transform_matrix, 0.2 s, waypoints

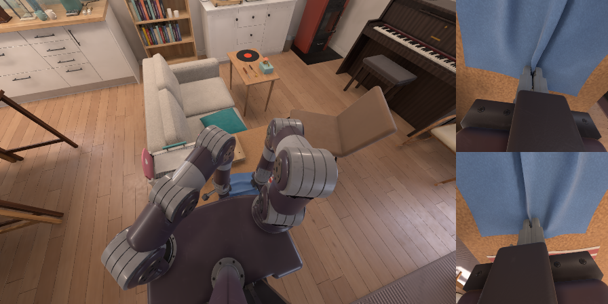R 232 -265 14, -1 -2 -100, 100 5 -1, 3. L 245 -65 14, 0 1 -100, -100 -6 0, 7. Base. Camera 5 -21 861, 50 -16 -85, -30 -95 0
right matrix: -0.051 0.999 -0.008 0.232 0.999 0.050 -0.016 -0.265 -0.015 -0.009 -1.000 0.014; gripper: 0.003
left matrix: 0.056 -0.998 0.000 0.245 -0.998 -0.056 0.010 -0.065 -0.010 0.000 -1.000 0.014; gripper: 0.007
base: 0.000 0.000 0.000

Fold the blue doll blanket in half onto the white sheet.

right matrix: -0.051 0.999 -0.008 0.232 0.999 0.051 -0.015 -0.266 -0.014 -0.008 -1.000 0.011; gripper: 0.002
left matrix: 0.056 -0.998 -0.002 0.245 -0.998 -0.056 0.012 -0.065 -0.012 0.001 -1.000 0.013; gripper: 0.002
